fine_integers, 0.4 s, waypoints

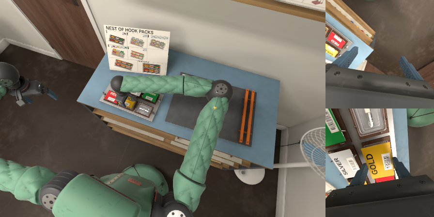R 603 137 63, 0 0 -100, -98 22 0, 65. L 445 470 291, 0 0 -100, -34 94 0, 110. Base. Camera 214 -148 1000, 37 5 -93, 17 -99 2
60300,13687,6334,-19609,24497,-12,6523,44474,47049,29079,-5374,30937,-31,11000,0,0,0

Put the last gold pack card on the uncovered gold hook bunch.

60231,13631,4424,-19610,24497,-14,6222,44495,47070,29060,-5351,30943,7,11000,5,1,-4
